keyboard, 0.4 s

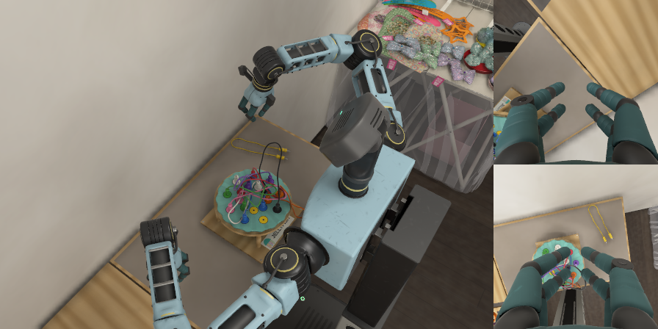R 25 976 960, -16 97 17, 74 1 67, 14, tips 19 -15 131, 19 15 131, -19 16 131, -19 -16 131. L -201 1130 507, 0 100 0, -98 0 -19, 30, tips 18 23 131, 19 -23 131, -19 -23 131, -19 23 131. Base. Camera 1360, 0 79 61, 100 0 0

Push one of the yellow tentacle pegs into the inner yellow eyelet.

R> d15 f25 w31 i2 e17 j1
